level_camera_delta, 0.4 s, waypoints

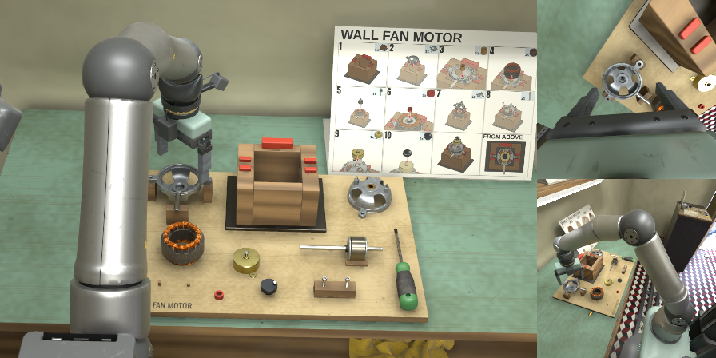R -115 1078 1284, 0 100 -1, 72 -1 -69, 104. Base. Camera 1191, 3 65 76, 100 -4 0

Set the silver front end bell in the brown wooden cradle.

R491514508501502500500 B500500500
